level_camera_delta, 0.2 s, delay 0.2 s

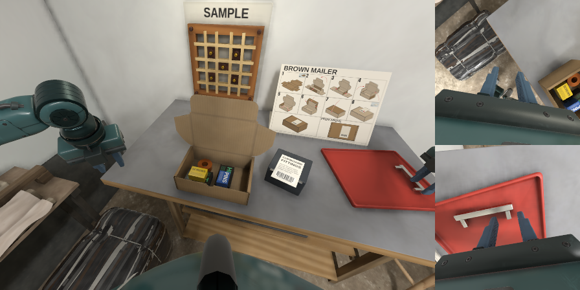R 663 464 321, 0 100 1, -9 1 -100, 38. L -281 339 298, -13 97 22, 89 1 46, 34. Base. Head 0 42. Camera 1351, 0 67 74, 100 0 0

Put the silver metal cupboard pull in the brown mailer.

R501515500500500500500 L500500500 B500500500
